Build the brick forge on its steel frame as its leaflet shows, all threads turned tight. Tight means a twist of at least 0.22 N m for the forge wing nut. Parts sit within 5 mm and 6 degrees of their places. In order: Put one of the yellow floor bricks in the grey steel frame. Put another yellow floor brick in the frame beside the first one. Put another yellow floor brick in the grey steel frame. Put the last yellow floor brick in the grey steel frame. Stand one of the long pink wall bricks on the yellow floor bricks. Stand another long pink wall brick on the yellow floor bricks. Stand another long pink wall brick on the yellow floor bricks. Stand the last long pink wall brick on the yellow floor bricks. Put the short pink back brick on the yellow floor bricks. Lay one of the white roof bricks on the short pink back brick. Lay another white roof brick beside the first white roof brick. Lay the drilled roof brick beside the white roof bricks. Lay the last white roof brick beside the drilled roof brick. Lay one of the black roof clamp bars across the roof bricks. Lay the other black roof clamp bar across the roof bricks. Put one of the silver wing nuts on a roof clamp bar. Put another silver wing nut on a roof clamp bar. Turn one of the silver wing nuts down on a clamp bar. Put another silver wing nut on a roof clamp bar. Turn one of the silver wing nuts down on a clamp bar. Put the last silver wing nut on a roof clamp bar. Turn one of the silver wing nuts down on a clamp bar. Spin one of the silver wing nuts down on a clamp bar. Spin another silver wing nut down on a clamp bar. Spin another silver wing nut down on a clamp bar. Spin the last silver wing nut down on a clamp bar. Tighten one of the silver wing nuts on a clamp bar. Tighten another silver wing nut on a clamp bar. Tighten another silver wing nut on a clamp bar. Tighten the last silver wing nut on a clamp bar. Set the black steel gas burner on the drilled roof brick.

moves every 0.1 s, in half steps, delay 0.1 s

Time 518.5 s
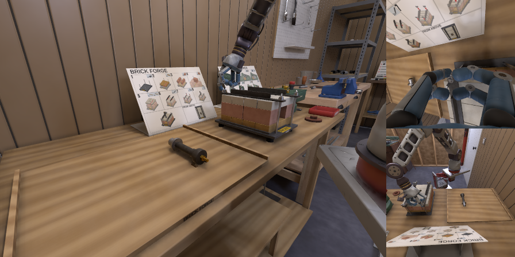C520 R538525459459591496577538551002t500494649i518511609m482511609r482489609e573421378

R530500464
R512500453t499505497
R483500455t499502499
R463502468t499500500
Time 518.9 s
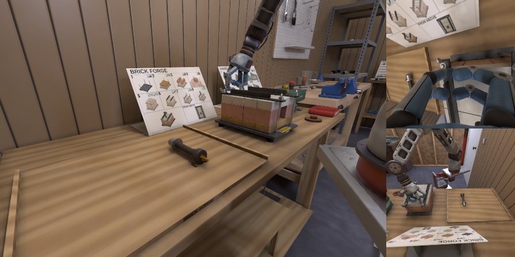C520 R542524452459591496578537551000t501502646i518511609m482511609r482489609e574415373

R455502491t499498501
R457502513t499496502
R470502536t499496502
R488500547t500495502
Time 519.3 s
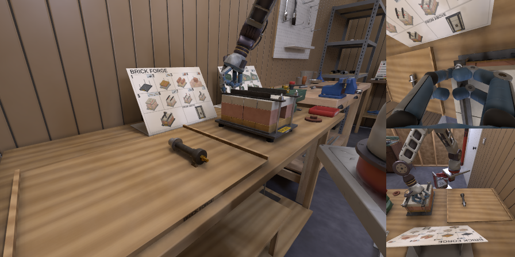C520 R533525451459591496578537551000t500502646i518511609m482511609r482489609e570417375

R513500543t500496501
R529498533t501501499
R525492520
R513482508
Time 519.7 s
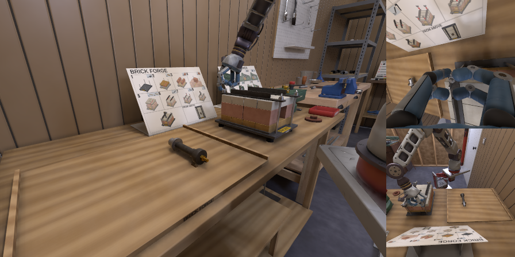C520 R536525459459591496577538551001t499495648i518511609m482511609r482489609e572422379

R506474501t501505498
R502470500
R500480500t500502500
hold
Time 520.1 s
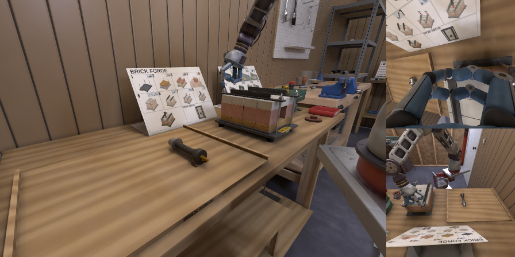C520 R537519460459591496578537551000t501500646i518511609m482511609r482489609e572420377

hold
hold
R500500500
R500488500
R498466500498500502500
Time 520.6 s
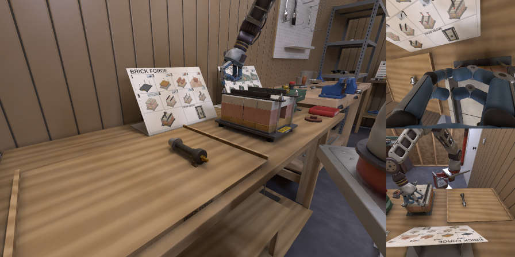C520 R537519460459591496577538551000t500500647i518511609m482511609r482489609e572419377

R498452502
R500452502
R500464500
R500484500
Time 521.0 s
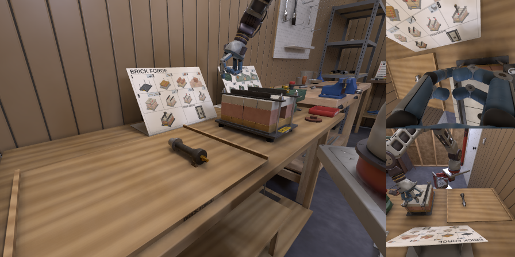C520 R537509460458591495577538551000t500500647i518511609m482511609r482489609e573417375

hold
hold
Rt501496502i500501504m500501504r500499504
Rt505478507i500509521m500509521r500490521
Rt510454506i500533536m500533536r500466536
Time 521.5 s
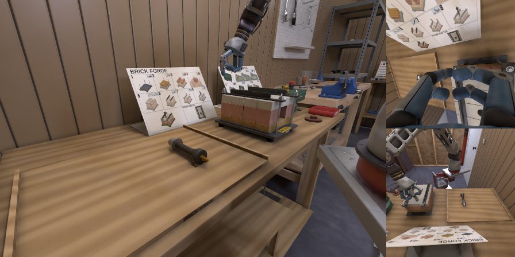C520 R537508460458591495577539551000t501498648i518512611m482512612r482489612e573417375

Rt514439499i500549532m500549532r500450532
Rt511451494i500551516m500551516r500449516
Rt508471492m500532502r500468502
Rt504488496i500515498m500515498r500486498
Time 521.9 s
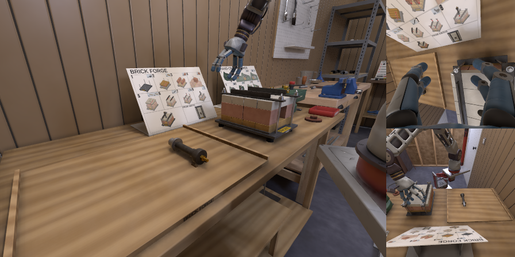C520 R537508460458591495577539551117t515433650i518566648m482566648r482434648e573417375

Rr500496499
hold
R500500500502494500500t500505500i500497500m500497500r500503500
R500500498509480497500t500508500i500493500m500493500r500507500
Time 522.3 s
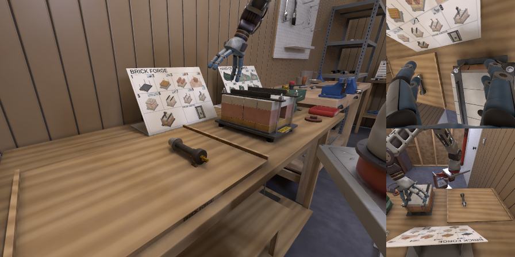C520 R537508460458591495577538551126t518426647i518574647m482574647r482426647e573417375

R499502496517464495500t500511500i500490500m500490500r500510500
R497504495523450494500t500510500i500490500m500490500r500510500
R499504496524442492500t500508500i500490500m500490500r500510500
R499504496524438492500t500506500i500490500m500489500r500511500
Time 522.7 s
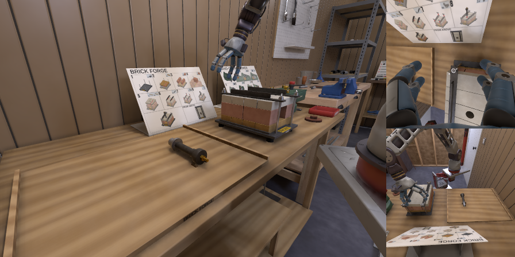C520 R537509459463593495559527576106t518439647i518562647m482561647r482439647e571416374

R499504494524436492500t500505500i500489500m500489500r500511500
R497504493524436492500t500505500i500489500m500489500r500511500
R497502493522436489500t500506500i500489500m500489500r500510500
R499504494520436489500t500507500i500489500m500489500r500511500
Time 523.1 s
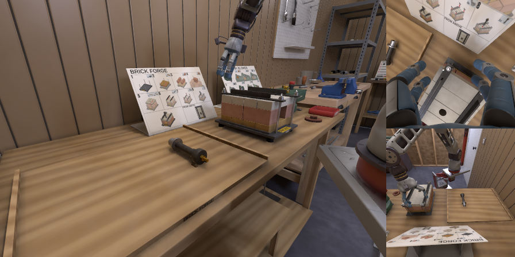C520 R537510458471596497516508598086t518446647i518549647m482548647r482452647e568415372

R499504496518434491500t500508500i500489500m500489500r500511500
R499504496516434490500t500508500i500488500m500489500r500511500
R499504494514434490500t500509500i500488500m500489500r500511500
R499504494512434490500t500508500i500488500m500488500r500512500
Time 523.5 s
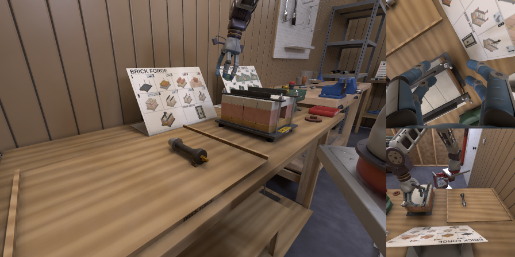C520 R537511457481598498467496594063t518456647i518535647m482535647r482465647e566414371

R497506493512432490500t500509500i500488500m500488500r500512500
R497506493512432490500t500510499i500488499m500488499r500512499
R499504494510432489500t500511499i500494499m500494499r500506499
R499504496506434487500t500511500i500494500m500494500r500506500
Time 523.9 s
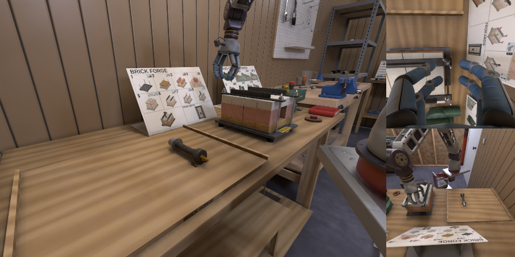C520 R537512455489599499425493565037t518468647i518521647m482521647r482479647e563414370

R497504495506438489500t500511500m500497500
R497504495504444490500t500502500i500499500m500498500r500502500
R501504496501456492500t500507498i500487496m500487496r500513496
R498508498501472494500t500502500i500499500m500499500r500501500
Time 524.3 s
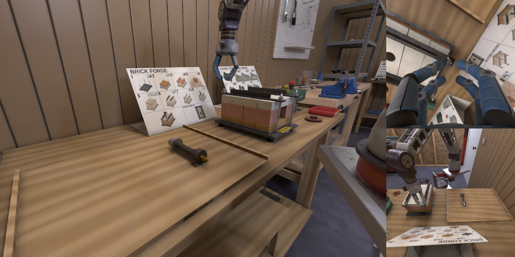C520 R536513455498600499403498526023t518478647i518517646m482517646r482483647e561414370

R500510498500484498500t500501500i500499500m500499500r500501500
R500510500500492498500t500508497i500491496m500491496r500509496
R500510500t500502501i500503501m500503501r500497501
R498512500t500501501
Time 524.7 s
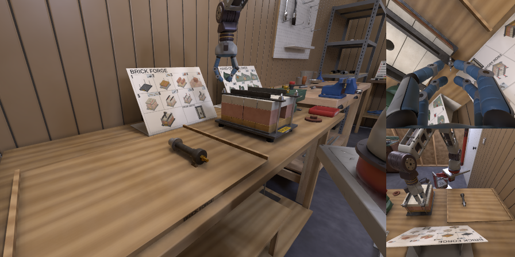C520 R536515454500600500401500514008t518485645i518509644m482509644r482491644e560415370

R500512500
R500512500t500499500
R500512500
R500512500i500501500m500501500r500499500
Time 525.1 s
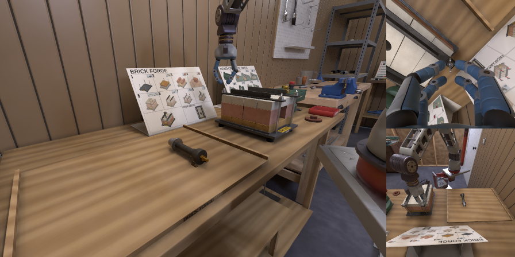C520 R536517454500600500401500515017t518483646i518516647m482516647r482484647e560415371

R500510500
R500510500
R500512500
R500512500
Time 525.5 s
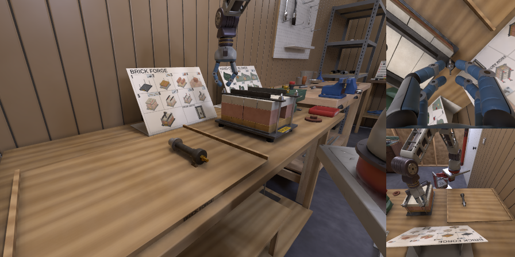C520 R536520454500600500401500515018t518483646i518517647m482517647r482483647e560416372

R500508500
hold
hold
R500512498t500501500i500498500m500498500r500502500
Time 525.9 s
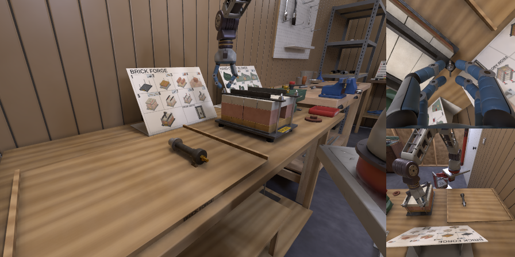C520 R536521454500600500401500515018t518483646i518517647m482517647r482483647e560417372

R500522498t500504500i500495500m500495500r500505500
R500518500502490502500t500504500i500495500r500505500
R502506500502482502500t500504500i500495500m500495500r500506500
R502498500500486502500t500504500i500495500m500495500r500506500
